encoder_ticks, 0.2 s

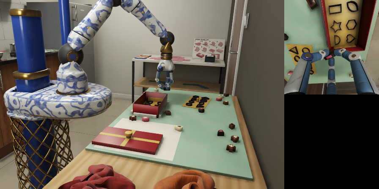R joints -41 32 -11 101 8 47 -117, 459 254 111, 1 1 -100, -80 60 -1, 16, tips 0 -16 146, 14 7 146, -14 8 146. Torso joints 505. Base. Camera 672 -929 424, -27 92 -29, 96 28 2
1586,2409,1928,3200,2134,2580,720,16,0,-16,146,14,7,146,-14,8,146,505,0,0,2048

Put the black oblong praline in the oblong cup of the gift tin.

1591,2352,1870,3306,2162,2544,741,1,0,-14,145,10,5,144,-10,5,144,505,0,0,2048
